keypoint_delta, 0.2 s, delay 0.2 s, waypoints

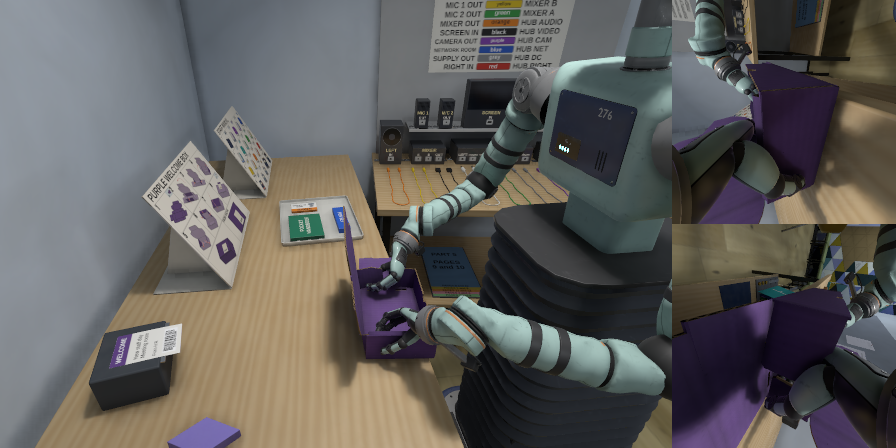R 79 569 730, -79 61 0, 3 4 -100, 17, tips 13 22 105, 17 53 106, 3 52 105. L 85 556 529, -70 72 0, 2 1 -100, 31, tips 13 -19 104, 18 -64 105, 4 -60 105. Base. Camera 590, -1 48 88, 100 2 0

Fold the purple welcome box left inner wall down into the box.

R504503501494495491494494503t500501500i500494500m500495500 L499501500501499518501499483t500494499i500505500m500502500 B501499501
